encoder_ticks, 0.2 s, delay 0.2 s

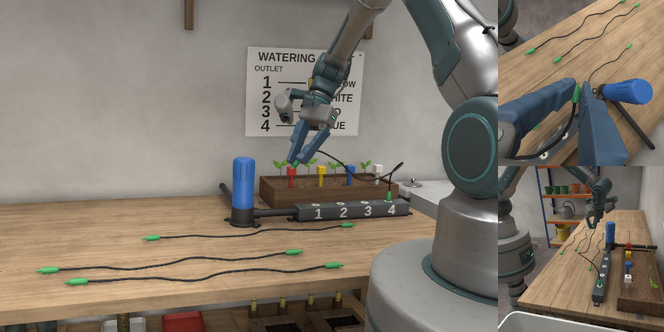R joints 3 40 87 27 72 39, 584 79 191, -26 44 -86, 82 57 5, 11. Torso joints 233. Base. Camera -401 451 405, 94 -25 -22, -25 -97 3
2079,2506,3040,2350,2868,2490,11,233,0,0,2048

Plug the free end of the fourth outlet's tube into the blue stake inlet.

2089,2512,2963,2181,2796,2511,0,233,0,0,2048
